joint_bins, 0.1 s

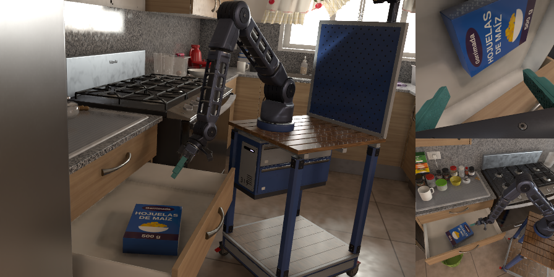R joints -16 46 3 120 8 -32 41, 842 140 756, 68 17 -71, 34 78 52, 110. Camera 1530 1480 1338, -51 -82 -27, -86 51 7

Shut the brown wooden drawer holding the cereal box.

111 126 118 132 140 135 121 162
